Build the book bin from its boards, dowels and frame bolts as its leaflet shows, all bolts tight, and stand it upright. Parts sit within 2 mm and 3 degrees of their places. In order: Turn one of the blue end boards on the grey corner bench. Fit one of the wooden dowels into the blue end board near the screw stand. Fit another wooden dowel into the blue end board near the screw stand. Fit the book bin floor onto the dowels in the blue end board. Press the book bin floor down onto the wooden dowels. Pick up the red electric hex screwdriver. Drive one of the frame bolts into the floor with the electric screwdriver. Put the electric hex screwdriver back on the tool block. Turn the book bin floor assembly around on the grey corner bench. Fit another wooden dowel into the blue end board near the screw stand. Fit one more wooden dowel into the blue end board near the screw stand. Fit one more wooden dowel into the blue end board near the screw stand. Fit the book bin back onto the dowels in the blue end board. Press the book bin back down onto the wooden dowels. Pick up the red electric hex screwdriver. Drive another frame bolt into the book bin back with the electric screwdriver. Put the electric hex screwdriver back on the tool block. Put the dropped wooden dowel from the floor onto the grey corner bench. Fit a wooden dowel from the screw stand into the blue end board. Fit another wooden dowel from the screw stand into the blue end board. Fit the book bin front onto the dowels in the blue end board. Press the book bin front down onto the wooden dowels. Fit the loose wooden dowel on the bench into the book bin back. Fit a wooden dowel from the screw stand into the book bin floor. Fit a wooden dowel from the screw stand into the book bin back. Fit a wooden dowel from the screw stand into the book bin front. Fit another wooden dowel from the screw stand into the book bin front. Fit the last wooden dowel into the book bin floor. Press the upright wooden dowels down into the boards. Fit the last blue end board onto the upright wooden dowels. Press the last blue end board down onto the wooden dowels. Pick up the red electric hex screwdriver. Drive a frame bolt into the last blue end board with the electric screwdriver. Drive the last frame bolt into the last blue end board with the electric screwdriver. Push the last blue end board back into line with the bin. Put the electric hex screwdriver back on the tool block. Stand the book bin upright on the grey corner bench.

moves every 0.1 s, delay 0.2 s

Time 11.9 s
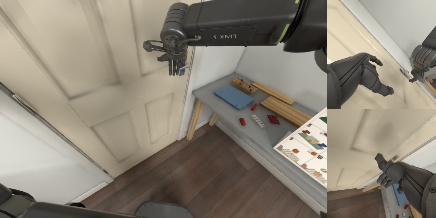C547 R509563357500600500512500599000t562572557i517548605m503548605r489549602l484529551e570510291 L470498337530587540448550430040t513499605i518422605m505471564r493472556l483471551e392516275

hold
hold
hold
hold
hold
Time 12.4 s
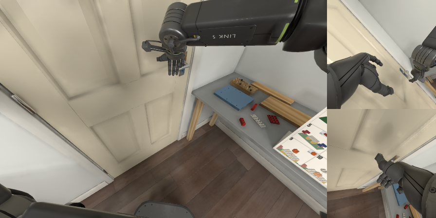C547 R508563356500600500512500599000t562572557i517548605m503548605r489549602l484529551e570510291 L469498337530587540449550430040t513499605i518422605m505471564r493472556l483471551e391517274

hold
hold
hold
B499497500
B496488500
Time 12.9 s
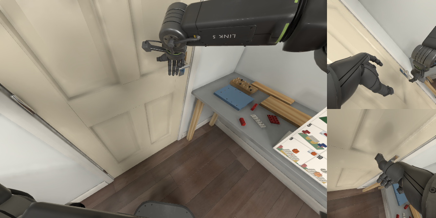C547 R508563356500600500512500599000t562572557i517548605m503548605r489549602l484529551e569510291 L469498337530587540448550430040t513499605i518422605m505471564r493472556l483471551e391517274

B493475500
B489462500
B485452499
B483446499
B483443499
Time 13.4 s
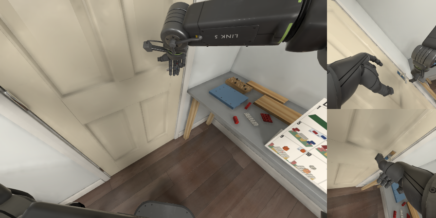C547 R509563356500600500512500599000t562572557i517548605m503548605r489549602l484529551e569510291 L470498337530587540448550430040t513499605i518422605m505471564r493472556l483471551e390516275

B483445500
B485450500
B488459499
B491470499
B495484500
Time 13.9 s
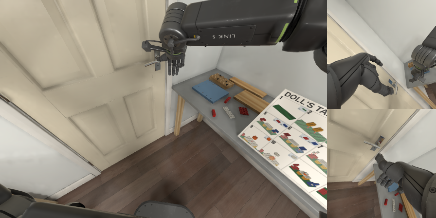C547 R508563356500600500512500599000t562572557i517548605m503548605r489549602l484529551e568510291 L469498337530587540448550430040t513499605i518422605m505471564r493472556l483471551e390517275

hold
hold
hold
hold
hold
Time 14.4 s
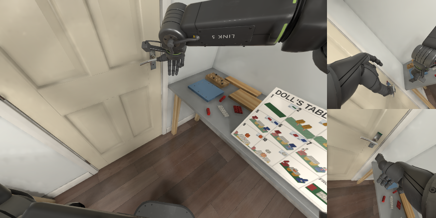C547 R508563356500600500512500599000t562572557i517548605m503548605r489549602l484529551e569510291 L469498337530587540449550430040t513499605i518422605m505471564r493472556l483471551e391517274

hold
hold
hold
R504503501499501500500 L479503503502500502500
R509505502499502501500 L459507505503500505500
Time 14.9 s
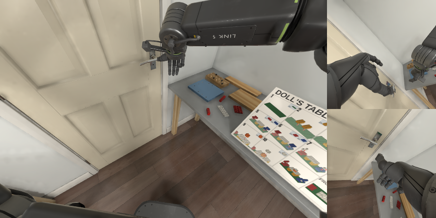C547 R508563356500600500512500599000t562572557i517548605m503548605r489549602l484529551e569510291 L469498337530587540448550430040t513499605i518422605m505471564r493472556l483471551e391517274

R512508504499503501500 L445512507504500506500
R511509505498503501500 L440516508504500506500
R511510506498504501500 L440520508504500505500
R511511507498504502500 L441523507503500505500
R512511507498504502500 L443525505503501505500
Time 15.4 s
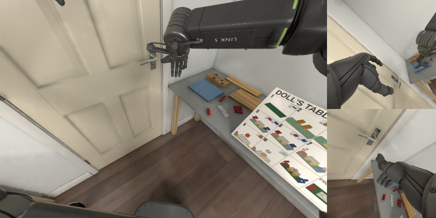C547 R512566358499600498515502599000t562572557i517548605m503548605r489549602l484529551e571512292 L450503340525586544445550433040t513499605i518422605m505471564r493472556l483471551e385524270

R512511507498504501500 L445528504503501505500
R513511508499504501500 L446532503503502504500
R513512508499504501500 L448536503504502503500
R513513508499504501500 L450540502504503503500
R514513508498505501500 L454544502504503502500
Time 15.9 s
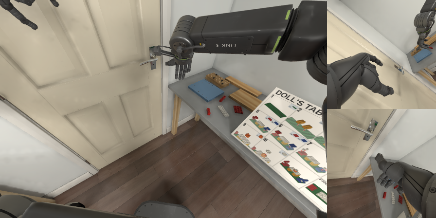C547 R516571362497600495521506598000t562572557i517548605m503548605r489549602l484529551e572515293 L424515343520585548441550437040t513499605i518422605m505471564r493472556l483471551e377539261

R515513509498505501500 L459548502504504502500
R516513509499506502500 L464551502504505501500
R516514510499506502500 L469555503504506500500e497525479
R517515510499506501500 L475558504504506500500e499522481
R517515510499506501500 L483561505505507499500
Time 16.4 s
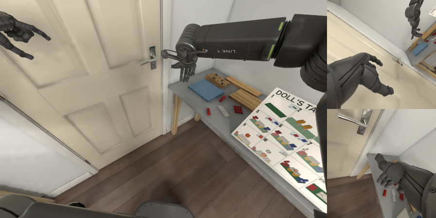C547 R522576366495600493527509596000t562572557i517548605m503548605r489549602l484529551e574519295 L407533344521583552436552443040t513499605i518422605m505471564r493472556l483471551e374554252

R518516510499506501500 L492562507506507498500
R519516510499507501500 L502562509506508498500
R519515509500507501500 L512561511506509498500
R519515509500507501500 L521558512506510497500
R519514509500507501500 L528555513506510497500e502507513
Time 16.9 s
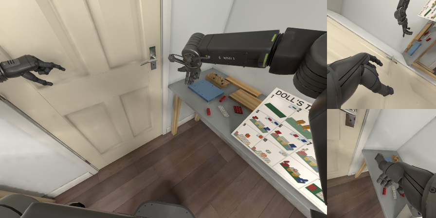C547 R529584371492599491536511593000t562572557i517548605m503548605r489549602l484529551e576524297 L400560348529578556432558455040t513499605i518423605m505471564r493472556l483471551e374563245

R519514509500507501500 L536550514506510497500e503507520
R518513508500507501500 L541545514506510498500e505512525
R518512508501506500500 L545540513507510498500e509524527
R518512507501506500500 L550535512507511498500e516542527
R518512507501506500500 L556530511507512498500e524556529
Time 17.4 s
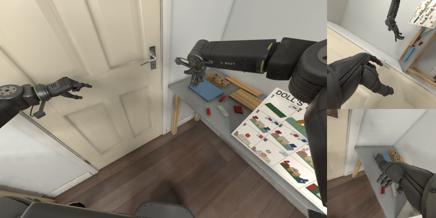C547 R537590375489599492546512588000t562572557i517548605m503548605r489549602l484529551e577528298 L415586355542571557429565472040t513499605i518423605m505471564r493472556l483471551e375567251

R518511506501507501500 L561526511507513499500e530557531
R518511506501506501500 L563522511507512499500
R518511506501506500500 L563518509506512500500
R517510505501506500500 L564515507506512500500
R517509505501506500500 L564512505507512501500
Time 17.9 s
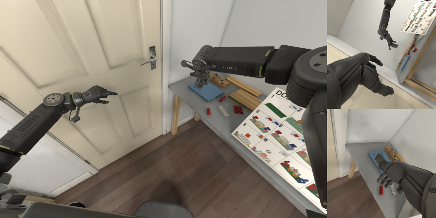C547 R545596379488599494554512583000t562572557i517548605m503548605r489549602l484529551e578532299 L439599360553564555427568491040t513499605i518423605m505471564r493472556l483471551e384587262

R516509505501506500500 L564510502507512501500e530520529
R517509505501506500500 L565508500507512502500e530516528
R517509504501506500500 L565506498507513503500e530513527
R518509504501506500500 L565505496508513503500e532512527
R518509504501506499500 L564504493508513504500e532510526
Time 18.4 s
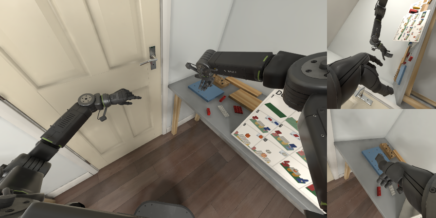C547 R551600382488599496561511579000t562572557i517548605m503548605r489549602l484529551e578535300 L464604362561560551427567509040t513499605i518423605m505471564r493472556l483471551e397598274

R518509504502506499500 L565503491508513504500e532508525
R519509504502506499500 L564503488508514505500
R519509504502507500500 L564503486509514506500
R520509504502507499500 L563504483510514508500
R521509504502507499500 L562506481511514509500
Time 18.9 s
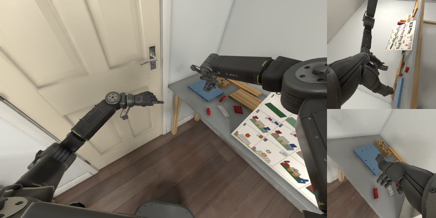C547 R559604384488599499569509572000t562572557i517548605m503548605r489549602l484529551e579538300 L495607359568558544427560534040t513499605i518423605m505471564r493472556l483471551e410602285

R522509504503507499500 L559508478511515510500e532496522
R522509503503507499500 L556510476512515511500
R523508503503508499500e503514501 L550512476513515513500
R523508503502508499500 L544514476513514514500
R522508503502508499500 L536517478513513514500
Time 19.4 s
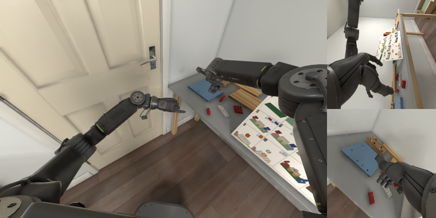C547 R568609387489599504576506565000t562572557i517548605m503548605r489549602l484529551e580542300 L521611351569561539430542558040t513499605i518423605m505471564r493472556l483471551e424602294

R522508502503507498500 L530520479513513514500
R521507502503507498500 L523522482513512515500
R520507501503506498500 L517522485513510515500
R514504501502505498500 L509515490509507511500
hold
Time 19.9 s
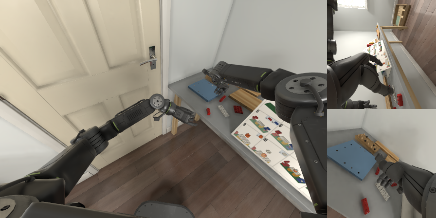C547 R578612389492599508583502556000t562572557i517548605m503548605r489549602l484529551e581546300 L535620342562568539437514577040t513499605i518423605m505471564r493472556l483471551e435600300

R502500499 L500501498
L499500499501500500500
hold
hold
R499499498 L500499499
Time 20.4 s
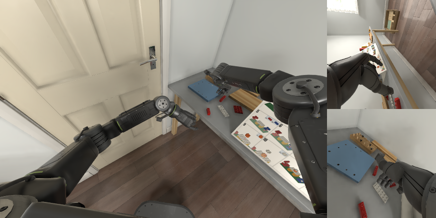C547 R581613389493599510585500553000t562572557i517548605m503548605r489549602l484529551e581548300 L537623340559570540440505580040t513499605i518423605m505471564r493472556l483471551e437598302

hold
L499499499
L498499500
hold
L499499499
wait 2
B502500500
B508498500
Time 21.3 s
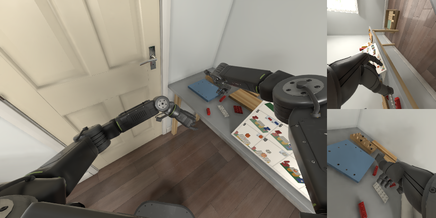C547 R581613389493599510585500553000t562572557i517548605m503548605r489549602l484529551e581548300 L536623341559569541440505580040t513499605i518423605m505471564r493472556l483471551e437598302

B517496500
B526494500
B534493500
B540491500
B545490501
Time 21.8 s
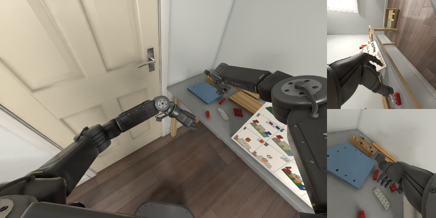C547 R581613390494599510585500553000t562572557i517548605m503548605r489549602l484529551e581548302 L537623341559569541440504580040t513499605i518423605m505471564r493472556l483471551e438599303

B549489501
B552489500
B552489500
B551489501
B549489501
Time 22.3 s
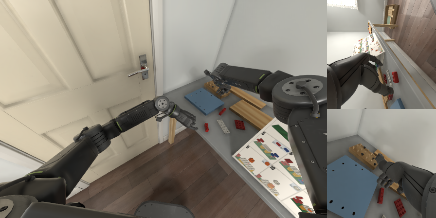C547 R581613389494599510585500553000t562572557i517548605m503548605r489549602l484529551e581548301 L537623341559569541440505580040t513499605i518423605m505471564r493472556l483471551e437598302

B545490500
B539492500
B532493500
B524495500
B515497500
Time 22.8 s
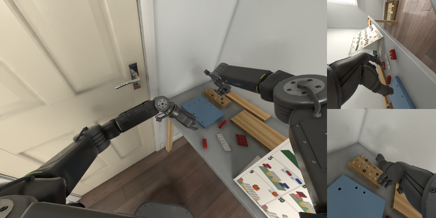C547 R581614389493599509585501553000t562573557i517548605m503548605r489549602l484529551e580548298 L536623340559570540440505580040t513499605i518423605m505471564r493472556l483471551e436598299

B507499500
hold
hold
hold
hold
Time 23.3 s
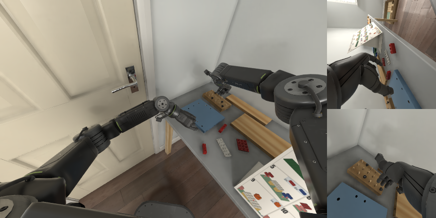C547 R581613389493599510585500553000t562572557i517548605m503548605r489549602l484529551e581547300 L536623340559569541440504580040t513499605i518423605m505471564r493472556l483471551e437598302

R501517500 L503507518
R501533500 L506514535
R502545500 L508519547
R502546501 L509519547
R501532500501500500500 L506513533
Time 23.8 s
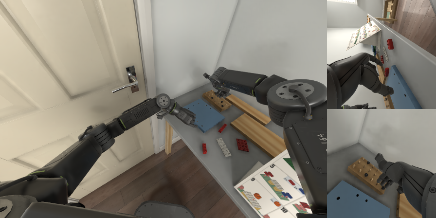C547 R581620390493599509585501553000t562572557i517548605m503548605r489549602l484529551e580551301 L538626348560569540440505580040t513499605i518423605m505471564r493472556l483471551e441598303

R500515498
hold
R499499497
hold
hold
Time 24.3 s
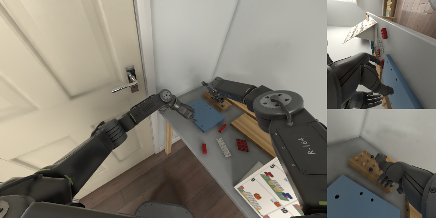C547 R582631390493599510585500553000t562572557i517548605m503548605r489549602l484529551e577560302 L540631359560569540440505580040t513499605i518423605m505471564r493472556l483471551e453595306

hold
L499500499
R498498498
hold
hold
hold
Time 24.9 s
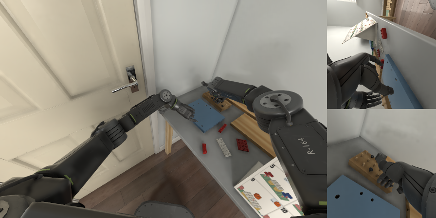C547 R582631390493599510585500553000t562572557i517548605m503548605r489549602l484529551e576560302 L540631359559569541440505580040t513499605i518423605m505471564r493472556l483471551e453595306

R498510497 L500510499500501500500
R497521496 L501521499
R496529495 L502529498
R496529495 L502529499
R496521495 L503521499
R495513495 L503513500
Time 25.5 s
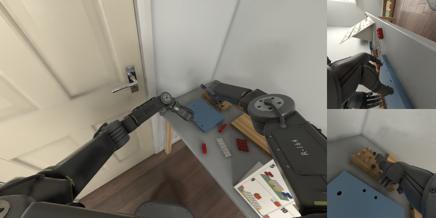C547 R581637389493599510585501553000t562572557i517548605m503548605r489549602l484529551e574564302 L540637359560570540441505580040t513499605i518423605m505471564r493472556l483471551e456596305

R494506494 L504505501
R494502494m500502501e502503498 L505501503
R494499494 L505499503
R495498494m501500500 L504499502
Ri500497499m501497499r500497499 L503499501t497499499
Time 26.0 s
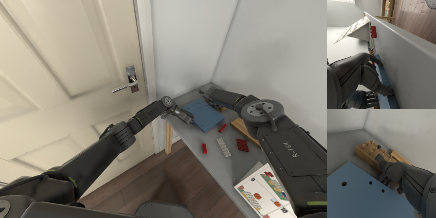C547 R579643388493599510585500553000t562572557i517548605m503548605r489549602l484529551e573568302 L542643360560569540441505580040t513499605i518423605m505471564r493472556l483471551e461596304

R496500497i500493498m501492497r501493497 L503499501t495497499i498501500
Ri500490497m500490497r501490496 Lt493495499i496502500
L503499500t492495499i495503500
Lt490496499i494505500
R494497497m500492497 L503496499t491497499i494507500
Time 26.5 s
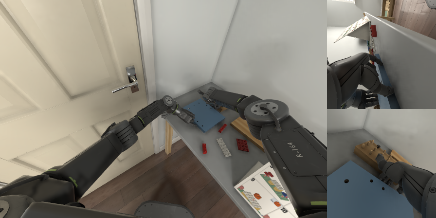C547 R579643387494599510585500553000t562572557i518551606m504552607r489552603l484529551e574567302 L542643360560570539441505581040t515499604i519421605m505471564r493472556l483471551e463595304

R493484496500498501500i499492498 L503482499501498499500
R491471496500496501500 L503469497501496499500
R484471496500491501500 L502469490501490499500e470505501
R477480496499485501500 L501479482501484500500
R471491495499480501500 L501490477500480499500
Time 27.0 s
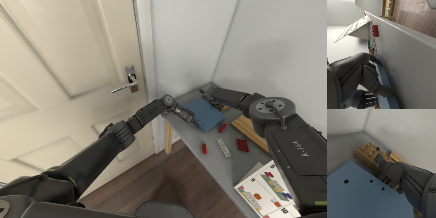C547 R578639387493599511584500555000t562572557i518551607m503551607r489551603l484529551e577564301 L542639359559570540440505580040t513498603i517421605m505471564r493472556l483471551e459596304

R469497495499478500500 L502495476500478498500
R468499494499478501500 L504496477501477498500
R468499493500478501500 L505497477501477498500
R468499492500478501500 L505496478501477498500
R467499491500477501500 L505496480501478498500
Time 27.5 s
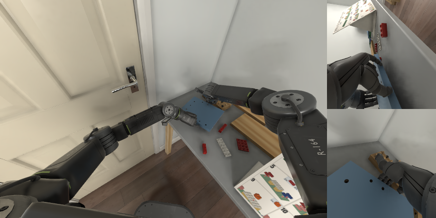C547 R570634387492599508568500573000t562572557i518552607m503552607r489552603l484529551e581558300 L541635352546571553422503563039t512497603i517421605m505471564r493472556l483471551e443601301

R467499490499477501500 L506496482501477498500
R467499489499478501500 L506497484501477498500
R467499487500478500500 L506497485501477499500
R467499486500478500500 L505497487501477499500
R467499485500477501500 L505497489501476499500
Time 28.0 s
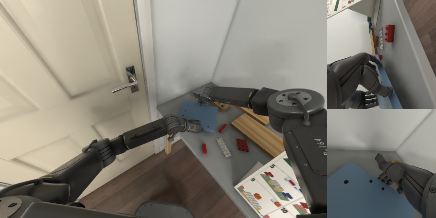C547 R556634385489599504537500593000t562572557i518551607m503552607r489552603l484529551e583557300 L543635341525570566405504531039t513498603i516422605m505471564r493472556l483471551e443610292

R467499484499477501500 L504498490502476499500
R468499483499478501500 L504498492502476500500
R469500482499478500500 L504498493502477500500
R472504482500480500500 L503501495501478500500
R475508483500482500500 L502506497501481500500e521504486
